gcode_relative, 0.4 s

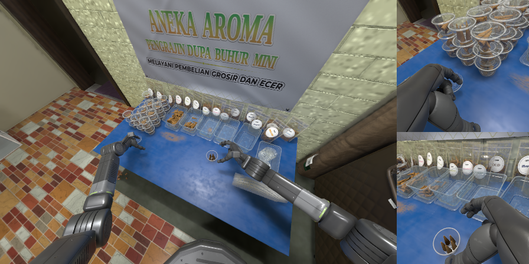R 647 -19 387, 9 69 -72, 99 -12 0, 84, tips 15 -2 124, 24 96 125, 6 96 125, -10 40 66, -21 39 60. L 686 471 346, 28 -31 -91, -74 -67 0, 54, tips 15 1 124, 15 -94 125, 6 -43 74, -10 -40 66, -22 -39 59. Camera 324 14 1027, 57 13 -81, 13 -99 -7

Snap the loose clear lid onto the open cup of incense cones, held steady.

T1 G91 G1 X-0.4 Y0.0 Z-0.3 A0.0 B0.0 C0.0 S83.9
T2 G91 G1 X6.3 Y28.3 Z-19.9 A-1.5 B1.7 C4.9 S54.6
